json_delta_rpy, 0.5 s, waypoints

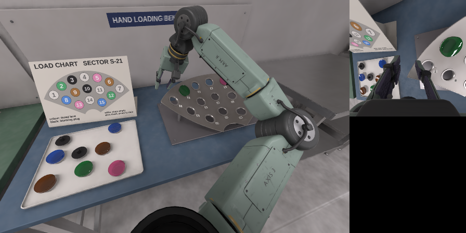R 737 47 1063, 29 36 -89, 17 -93 -32, 37. Base. Head 0 42. Camera 239 0 1335, 74 0 -67, 0 -100 0

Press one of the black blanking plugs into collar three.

{"arm": {"position": {"x": -61.1, "y": 184.0, "z": -14.8}, "rotation": {"roll": -9.8, "pitch": 7.0, "yaw": 4.0}, "grip": 0.30}, "base": {"forward": 0.1, "left": 0.0, "turn_left": 0.0}}
